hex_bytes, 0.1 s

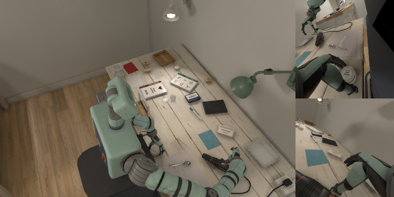R 395 1364 772, -19 91 37, 56 -21 80, 72, tips 13 -3 105, 17 82 105, 4 82 106. L -40 1440 862, -26 93 -25, -89 -12 44, 61, tips 13 -3 105, 18 -76 106, 4 -77 105. Base. Camera 1462, -4 74 67, 100 6 0

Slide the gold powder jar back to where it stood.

80080080080080080019380080080080080080080080080080080080080080080041A80080080080081E7FD80181D7FF800800800
